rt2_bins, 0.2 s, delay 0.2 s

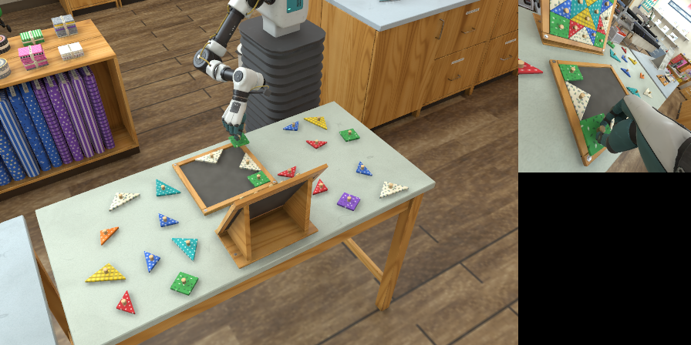R 401 -496 78, -1 0 -100, 55 -83 -1, 1, tips 15 35 125, 16 59 126, 7 44 66, -10 41 59, -21 41 54. Base. Camera 1652 -1158 1182, -63 38 -68, 53 85 -2

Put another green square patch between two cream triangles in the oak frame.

0 128 125 125 127 128 130 255 128 128 128 128 128 128 128 128 128 128 128 128 128 128 128 128 128 128
